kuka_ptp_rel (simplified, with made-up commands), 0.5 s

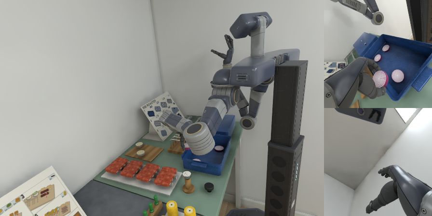R joints -35 19 24 132 -8 25 12, 334 -154 630, 66 14 74, -69 -27 67, 96, tips 15 -12 123, 21 106 124, 4 106 125, -13 107 122, -28 104 102. L joints 98 75 -103 113 108 -74 -79, 290 276 123, 1 0 -100, -2 100 0, 49, tips 15 -14 124, 24 -78 125, 6 -79 125, -10 -42 56, -22 -42 51. Torso joints 685. Base. Camera -374 971 694, 73 -60 -33, -66 -73 -13

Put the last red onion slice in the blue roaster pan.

R: PTP_REL {A1 -0.24, A2 -0.36, A3 0.26, A4 -0.20, A5 0.29, A6 0.51, A7 -0.24}
L: PTP_REL {A1 5.83, A2 5.64, A3 -10.82, A4 14.52, A5 -1.88, A6 -0.24, A7 -12.32}
L: GRIP(34.4)
SET_torso({t1 1.6})
